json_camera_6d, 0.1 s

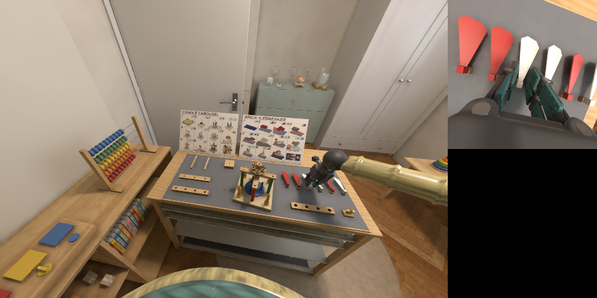R 473 177 812, 5 57 82, 99 11 -13, 24. Base. Camera 701, 0 -79 -61
{"arm": {"position": [0.473, 0.177, 0.812], "rotation": [0.161, -0.817, 0.554, 0.986, 0.107, -0.129], "gripper": 0.024}, "base": [0.000, 0.000, 0.000]}

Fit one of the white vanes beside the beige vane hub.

{"arm": {"position": [0.474, 0.182, 0.815], "rotation": [0.162, -0.818, 0.552, 0.986, 0.108, -0.129], "gripper": 0.024}, "base": [0.000, 0.000, 0.000]}
